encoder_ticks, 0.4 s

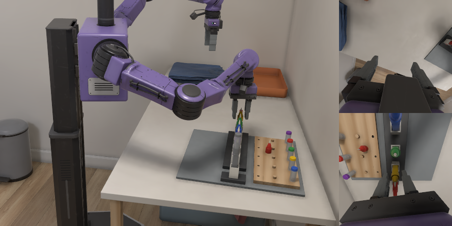R joints 69 35 116 90 26 128 100, 550 -161 930, 1 0 -100, -99 12 -1, 36. L joints 143 43 47 97 -22 -103 70, 501 241 1102, 0 0 -100, 0 -100 0, 94. Torso joints 736. Base. Camera 115 -1522 1506, 11 92 -38, 99 -11 4
2831,2444,3370,3068,2343,3509,3182,36,3674,2539,2586,3150,1793,874,2848,94,736,0,0,2048

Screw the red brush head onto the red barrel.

2870,2454,3348,3066,2376,3511,3067,36,3674,2539,2586,3151,1793,874,2848,94,736,0,0,2048
